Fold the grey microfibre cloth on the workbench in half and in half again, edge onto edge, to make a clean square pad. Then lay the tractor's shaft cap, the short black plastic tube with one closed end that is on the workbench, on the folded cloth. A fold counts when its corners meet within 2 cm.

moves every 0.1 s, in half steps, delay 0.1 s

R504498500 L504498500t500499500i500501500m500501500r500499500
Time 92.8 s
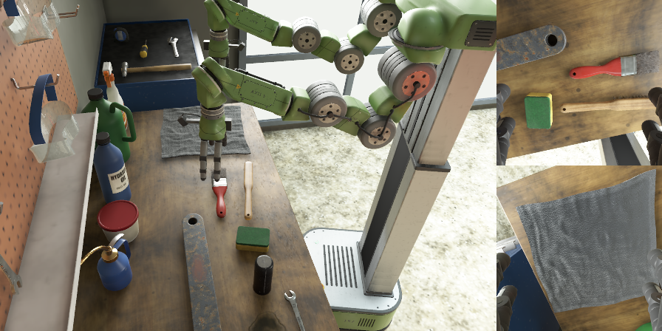C541 R475680583500600500493500400126t518426647i518574647m482574647r482426647e550638584 L478679466500600500507500600126t518574647i518426647m482426647r482574647e552639478

R508502505500506500500t500506500i500494500m500494500r500506500 L509502513500506500500t500494500i500506500m500506500r500494500
R509508511500514502500t500512500i500489500m500489500r500511500 L510508531500514502500t500488500i500512500m500512500r500488500
R513514519500522502500i500489500m500489500r500511500 L515514549500522502500t500488500i500512500m500512500r500488500
R516518525500530502500t500509499i500489499m500489499r500511499 L519518564500530502500t500491500i500511500m500511500r500489500
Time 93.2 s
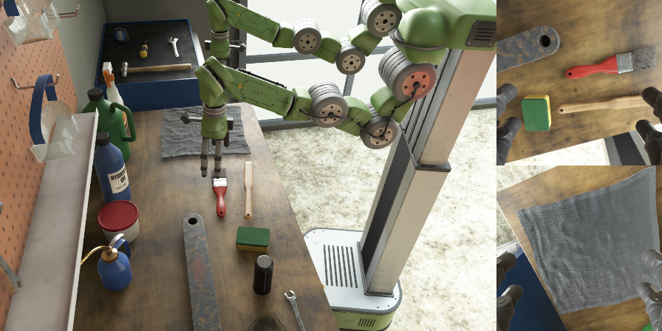C541 R476681584499600500486500401115t518435647i518566647m482566647r482434647e551640584 L480681470499600500514500599115t518565647i518435647m482435647r482565647e553641479

R518520525500534502500t500506500i500489500m500489500r500511500 L523522572500534500500t500494500i500511500m500511500r500489500
R518522525498534502500t500506500i500489500m500489500r500511500 L525522572500536500500t500495500i500511500m500511500r500489500
R518522525498534500500t500506500i500488500m500488500r500512500 L525522572500536502500t500495500i500511500m500511500r500489500
R518522525500536500500t500507500i500489500m500489500r500511500 L523524574500536502500t500494500i500511500m500511500r500489500
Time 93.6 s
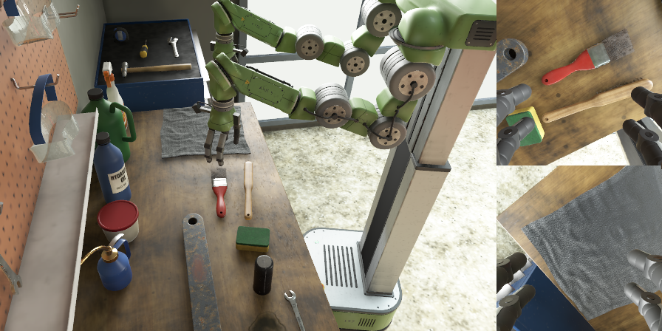C541 R479686590498600499461499408094t518443647i518553647m482553647r482447647e554646586 L484686486498600500539501592093t518557647i518448647m482448647r482552647e559645485

R518522525500536502500t500507500i500489500m500489500r500511500 L523522574500536502500t500493500i500511500m500511500r500489500
R518522525500536502500t500508500i500488500m500488500r500512500 L523524572498536500500t500492500i500511500m500511500r500489500
R518522525500536502500t500508500i500488500m500488500r500512500 L525524572498536500500t500491500i500512500m500512500r500488500
R518522525498536502500t500509500i500488500m500488500r500512500e515516509 L523524574500536500500t500491500i500512500m500512500r500488500
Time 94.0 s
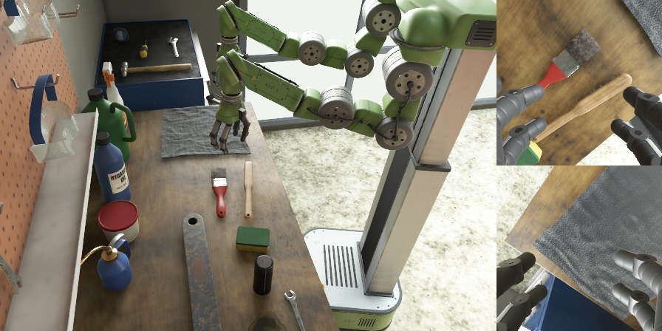C541 R483691595497600500437498422071t518452647i518539647m482539647r482461647e557653589 L489691502497600499563503578072t518548647i518460647m482460647r482540647e563651491

R518522525498534500500t500509500i500488500m500488500r500512500 L523522572500536502500t500491500i500512500m500512500r500488500
R516522523498534500500t500510500i500488500m500488500r500512500 L523522572500536502500t500490500i500512500m500512500r500488500
R518524523500536502500t500512500i500494500m500494500r500506500 L523524572500536500500t500488500i500506500m500506500r500494500
R518522523500536502500t500512500i500495500m500495500r500505500 L523524572500536500500t500488500i500506500m500506500r500494500
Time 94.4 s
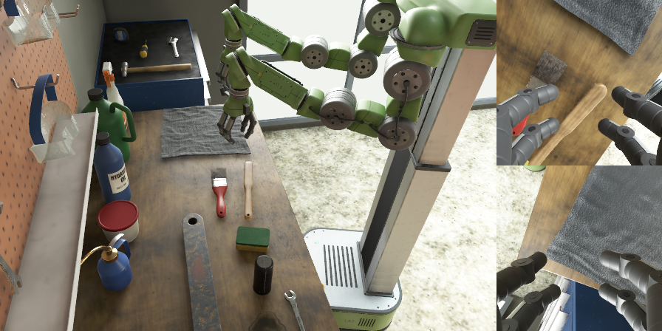C541 R486696601496600499419496442046t518464647i518526647m482526647r482474647e561657591 L493697518496600499582504557047t518537647i518474647m482474647r482526647e567655496

R518524523498534502500t500512500i500497500m500497500r500503500 L525522572500536502500t500487500
R518526525498534502500t500504499i500491498m500491498r500509498 L525522572500534502500t500496499i500510498m500510498r500490498
R518530525498536502500t500512496i500479492m500479492r500521492 L523528572498536502500t500487495i500521492m500521492r500479492
R516536523498536502500t500501500i500499500m500499500r500501500 L521534572498536502500t500496499i500503499m500503499r500497499
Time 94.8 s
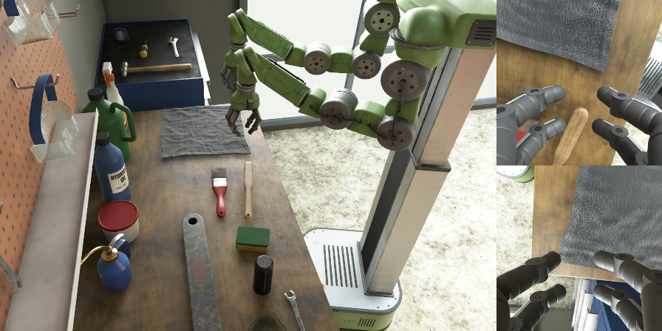C541 R489702607495600499406495465028t518475646i518520646m482520646r482480646e564664593 L498702535495600499594505533027t518524647i518481646m482481646r482519646e568659502

R515550519498530500500t500508498i500494498m500494498r500506498 L520550560500530500500t500499501i500494502m500494502r500506502
R511564515500522500500t500498502i500512504m500512504r500488504 L513568537500520500500
R507564509500512500500i500508502m500508502r500492502e512532501 L507568517500510502500
R504552500 L504554504
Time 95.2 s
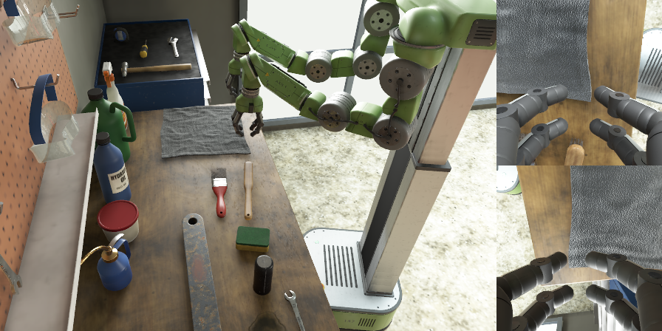C541 R492715611494600499401494485019t518481645i518516645m482516645r482484645e567672594 L501715546494600498599506514025t518522647i518480647m482480647r482520647e569665507

R502532496t500498501 L504532498502500500500
R502512496502500502500 L502512498i500499500m500499500r500501500
Le494540502
R504498498 Le494540502
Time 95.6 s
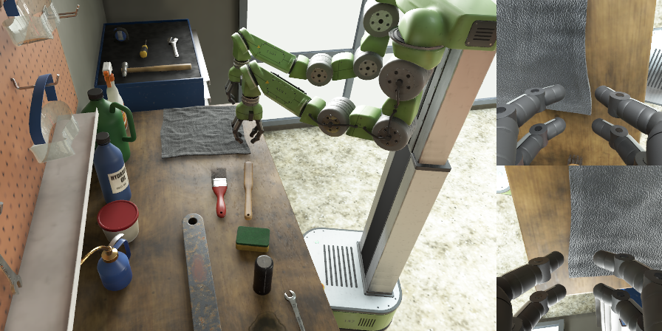C541 R492721611494600499401494486028t518478647i518522646m482522646r482478646e569676594 L501721546494600499599506514027t518522647i518479647m482479647r482521647e570669507

L502498498
hold
Le494540502
R502496496 L504498496
hold
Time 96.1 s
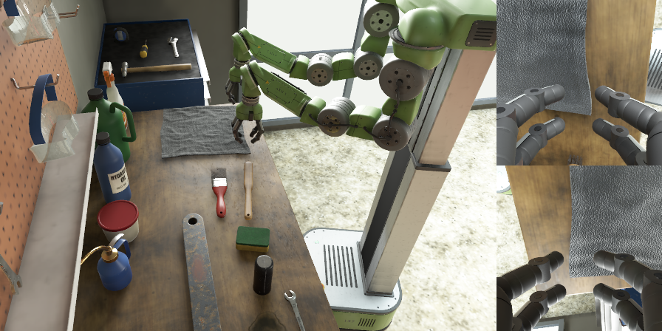C541 R492721611494600499401494486028t518478647i518522646m482522646r482478646e569676594 L501721546494600499599506514028t518522647i518478647m482478647r482522647e570669506

hold
hold
R504514500 L502514498
R504530500 L504530496
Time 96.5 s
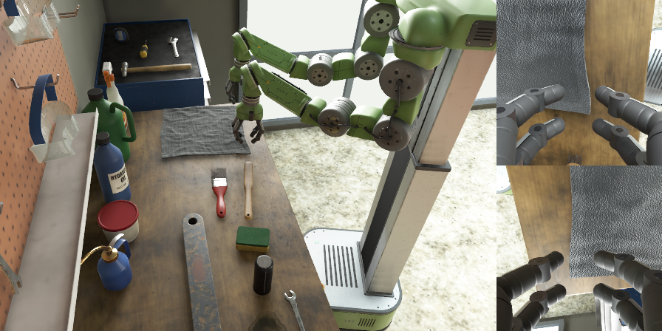C541 R492721611494600499401494486028t518478647i518522646m482522646r482478646e569676594 L501721546494600499599506514028t518522647i518478647m482478647r482522647e570669506

R504536500 L504536496
R502534500 L504536496
R504530500 L504530496
R504524498 L504524496
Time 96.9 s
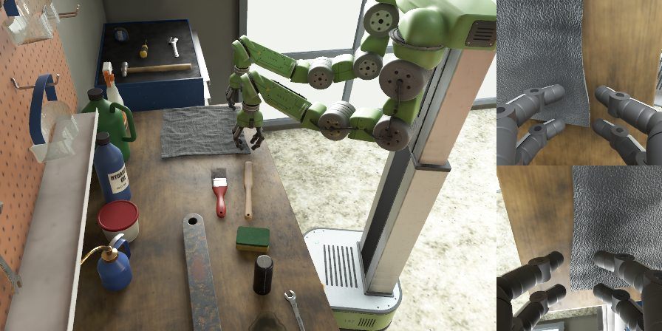C541 R492729611494600499401494486028t518478647i518522646m482522646r482478646e570679594 L502729546494600499599506514028t518522647i518478647m482478647r482522647e571672506

R504514498500500500500 L504512498
L504504498
hold
hold
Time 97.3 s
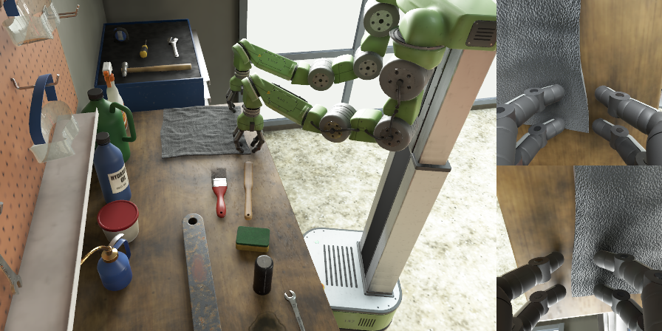C541 R493731611494600499401494486028t518478647i518522646m482522646r482478646e571681594 L502731546494600499599506514028t518522647i518478647m482478647r482522647e572674505

Rt500505500i500495500m500496500r500505500 Lt500495500i500506500m500506500r500495500
L502504498
Rt500506500m500495500 Lt500495500r500495500
Rt500505500i500495500m500495500r500505500 Lt500495500i500506500m500506500r500495500
Rt500505500i500495500r500505500 L502504498t500495500i500506500m500506500r500495500
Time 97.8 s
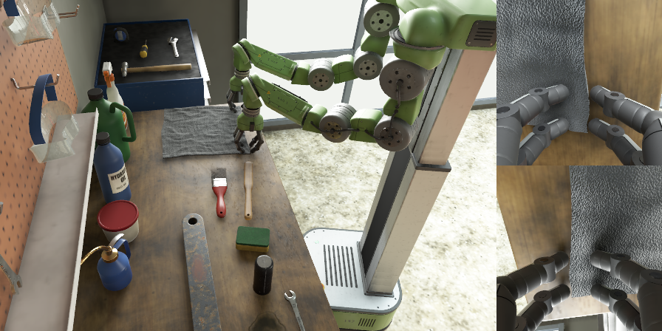C541 R493731611494600499401494486018t518484647i518518646m482518646r482483646e571681594 L502731546494600499599507514019t518517647i518482647m482482647r482517647e572674505

R502502498t500505500i500495500m500496500 Lt500495500i500506500m500506500r500494500
R502504498t500505500i500495500m500495500r500505500 Lt500495500i500506500m500506500r500494500
Rt500505500i500495500r500505500 Lt500494500i500507500m500506500r500494500
R504506500t500505500i500495500m500496500r500505500 Lt500494499i500507499m500506499r500493499
